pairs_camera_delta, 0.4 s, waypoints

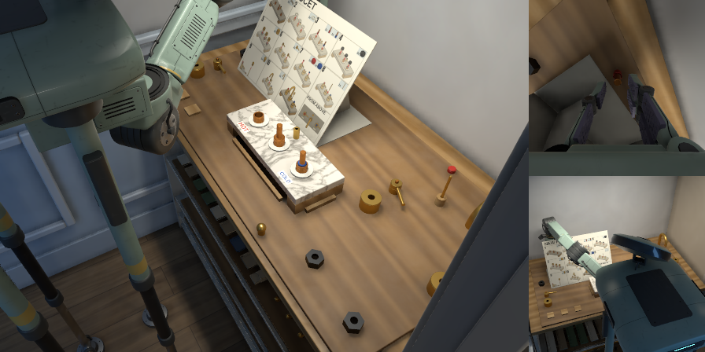R 141 -442 1405, 0 68 73, 100 0 0, 36. Base. Camera 838, 0 -68 -73

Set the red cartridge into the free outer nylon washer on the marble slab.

position x=+1 y=+25 z=+27 | base forward=+0 left=+0 turn_left=+0.0
